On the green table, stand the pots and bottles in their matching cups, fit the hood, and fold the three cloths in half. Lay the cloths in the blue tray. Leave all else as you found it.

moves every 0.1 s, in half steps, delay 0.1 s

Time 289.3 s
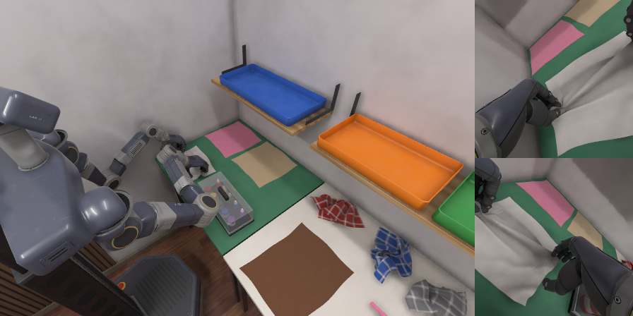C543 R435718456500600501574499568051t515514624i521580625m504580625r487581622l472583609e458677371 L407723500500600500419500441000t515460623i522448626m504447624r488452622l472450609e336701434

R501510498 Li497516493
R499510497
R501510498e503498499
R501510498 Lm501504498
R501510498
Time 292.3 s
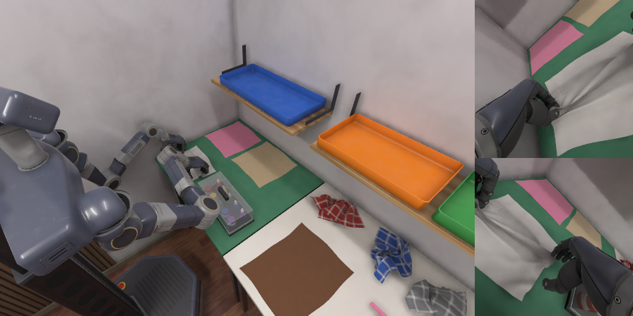C543 R436717453500600500573500568052t515513625i521580626m504580625r487581622l472583609e459678370 L407723500500600500419500441000t512460623i518447626m504447625r488453622l473451609e336701434

R501490489
R500490491e508494497
R499492493
R501492494
hold
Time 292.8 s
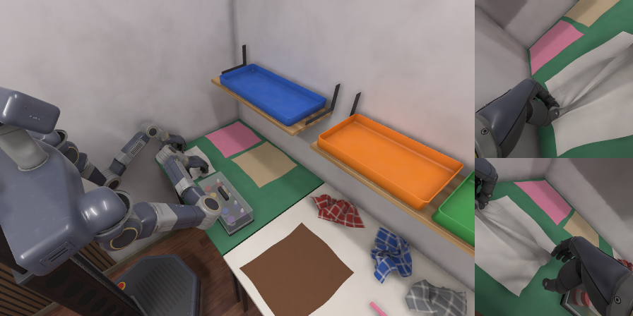C543 R436714451500600500573500568052t515513625i521580626m504580625r487581622l472583609e461677369 L407723500500600500419500441000t512460623i518446626m504447625r488453622l473451609e336701434

hold
R499498497
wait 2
R499500502500498500500t500496500i500504500m500504500r500504500l500504500
R500500504t500494500i500506500m500506500r500506500l501504500
R501500507500498500500
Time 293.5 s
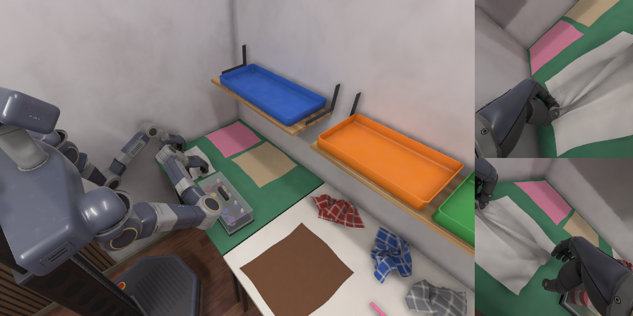C543 R436714451500600500573500569056t515512625i521582626m504583625r487583622l472585609e461677369 L407723500500600500419500441000t512460623i518446626m504447625r488453622l473451609e336701434

R500500509l500502500
R501498512500496500500l499503500
R502498514
R502500514502496501500
R500502513503494499500
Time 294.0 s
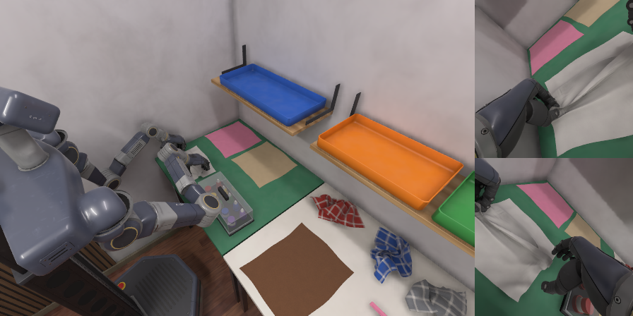C543 R437714455500600500571500570063t515508625i521586626m504586625r487587622l472589609e460676370 L407723500500600500419500441000t512460623i518446626m504447625r488453622l473451609e336701434

R500502513
R501504512500496500500
R502508510
R500514504
R499516502
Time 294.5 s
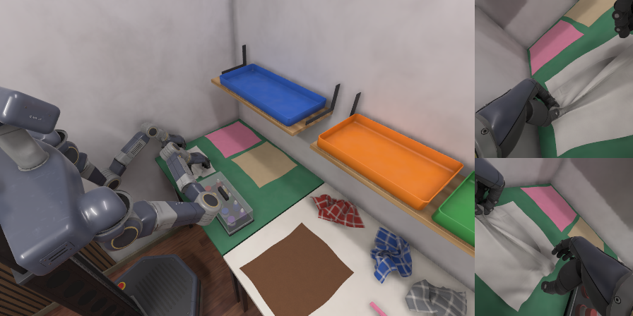C543 R437716458500600500568500573063t515508625i521586626m504586625r487587622l472589609e460675372 L407723500500600500419500441000t512460623i518446626m504447625r488453622l473451609e336701434

R498516499
R499516497
R499516497
R501516498
R500516500e500500500
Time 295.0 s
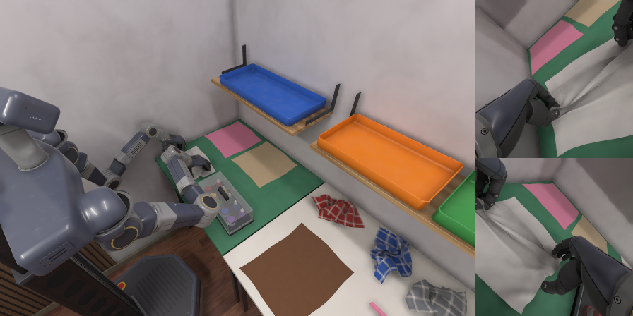C543 R437720459500600500568500573063t515508625i521586626m504586625r487587622l472589609e459677371 L407723500500600500419500441000t512460623i518446626m504447625r488453622l473451609e336701434

R498512499
R499508497
R499508497
hold
hold
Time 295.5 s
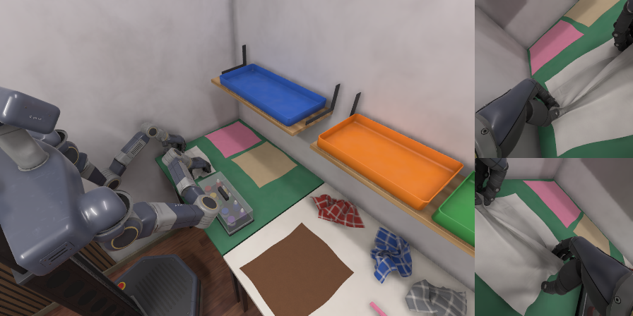C543 R437724459500600500568499573063t515508625i521586626m504586625r487587622l472589609e459678370 L407723500500600500419500441000t512460623i518446626m504447625r488453622l473451609e336701434

hold
Rt500503500i500496500m500495500r500495500l500497500
Rl500497500
Rt500503500i500496500m500495500r500495500l500498499
Rt500503500i500495500m500495500r500495500
Rt500503500m500495500r500495500
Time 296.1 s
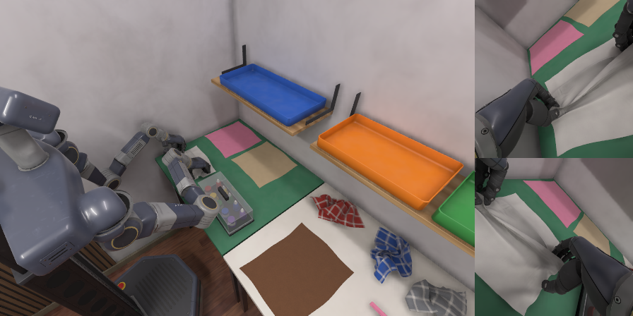C543 R437724459500600500568499573056t515510625i521582626m504581625r487581622l473584610e458678370 L407723500500600500419500441000t512460623i518446626m504447625r488453622l473451609e336701434

Rt500504500i500495500m500495500r500495500l500497500
Rt500504500i500495500m500495500r500495500l500494500
Rt500504500i500494500m500495500r500495500
Rt500505500i500494500m500495500r500495500l500496500
Rt500505500i500494500m500495500r500495500l500495500
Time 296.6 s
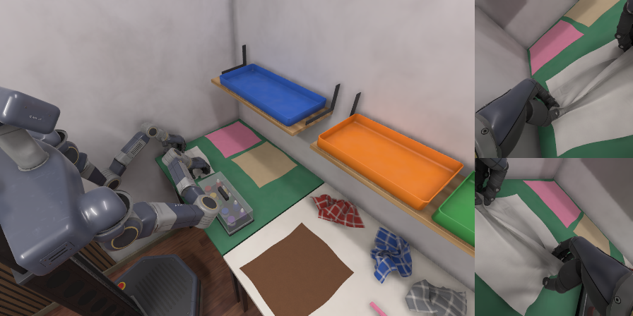C543 R437724459500600500568499573042t515516625i521573626m504572625r487573622l472579609e458678370 L407723500500600500419500441000t512460623i518446626m504447625r488453622l473451609e336701434

Rt500505500i500494500m500495500r500495500l500495500
Rt500505500i500494500m500495500r500495500l500495500
Rt500506500i500493500m500495500r500495500l500495500
Rt500506500i500493500m500495500r500495500l500495500
Rt500506500i500493500m500495500r500495500l500495500
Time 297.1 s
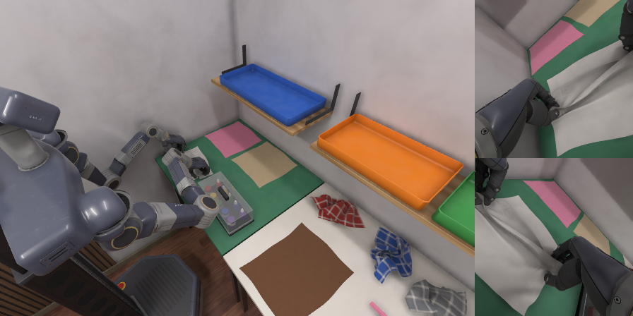C543 R437724459500600500568499573025t515524625i521564626m504564625r487565622l472571609e458678370 L407723500500600500419500441000t512460623i518446626m504447625r488453622l473451609e336701434

Rt500506500i500493500m500495500r500495500l500495500
Rt500506500i500493500m500495500r500495500l500495500
Rt500506499i500492499m500495500r500494500l500495500
Rt500507500i500492499m500495500r500494500l500495500
Ri500493499m500495500r500494500l500495500
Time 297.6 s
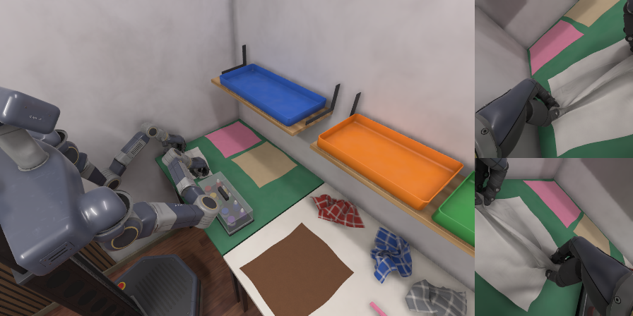C543 R437724459500600500568499573006t516533625i521553626m504557626r487556622l472563609e458678370 L407723500500600500419500441000t512460623i518446626m504447625r488453622l473451609e336701434

Rt499505500i500495499m500495500r500494500l501495500
Rt500507500m500494500r500494500l501495500
Rt500508499m500494499r500495500l500495500
Rt500508498i499496499m500497499l500492500
Rt501516495i499492497m500496498l500493500
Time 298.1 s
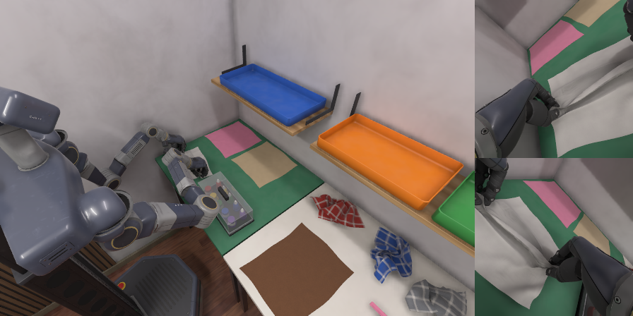C543 R437723459500600500568499573000t515536626i522550626m504551626r487548622l472555609e458678370 L407723500500600500419500441000t512460623i518446626m504447625r488453622l473451609e336701434

Rt501522492i498488495m501494497
Rt502523491i498487494
hold
hold
hold
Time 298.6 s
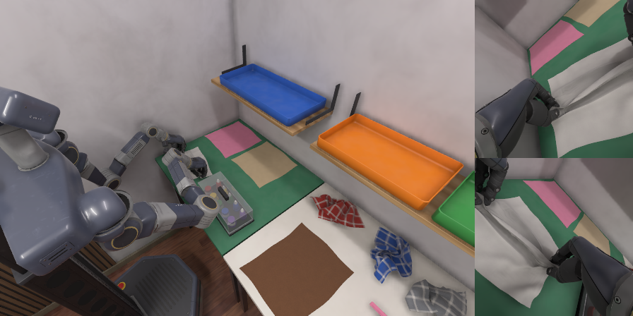C543 R437724459500600500568499573000t515538625i520552626m505551626r487547622l472549609e458678370 L407723500500600500419500441000t512460623i518446626m504447625r488453622l473451609e336701434

R501496498 L498498499
R501494498 L498496499
R501490498 L500492500
R499486497501500498500 L501486498501500498500
R499484497 L501482498
R499482497 L501480498503500499500
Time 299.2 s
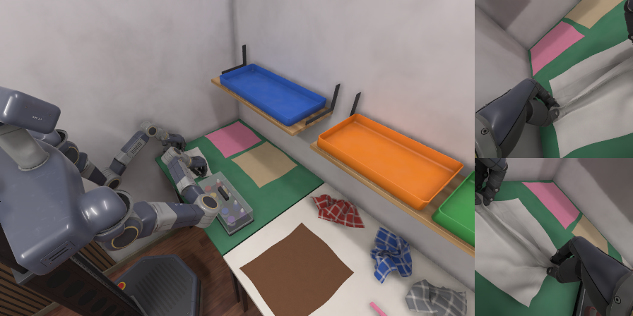C543 R437721459501600501568499573000t515538625i520552626m505551626r487547622l472549609e459677371 L407722500501600500419501441000t512460623i517446626m504447625r488453622l473451609e336701434

R500478496503502499500 L501476498
R502476496 L501474498501500498500
R502474496501502498500 L501472498502500496500
R502474496501502498500 L501472498
R503474499504502497500 L503474499501500498500
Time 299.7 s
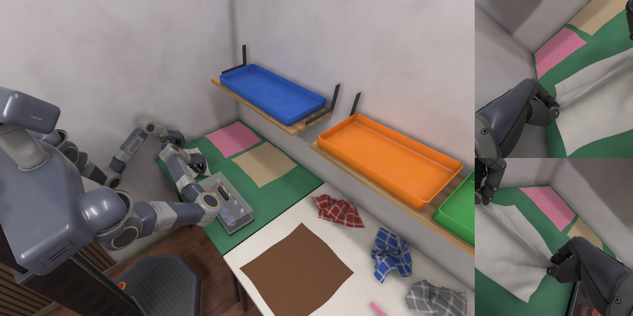C543 R437715458502600502569497572000t515538625i520552626m505551626r487547622l472549609e459676371 L408715500502600502419503441000t512460623i517446626m504447625r488453622l473451609e337700436

R504476500e508486506 L504474500501500498500
R506476501 L505474503503500499500
R509474500501502498500 L507474504504500497500
R509476500504502497500 L509474504
R510478503 L509476504502500496500
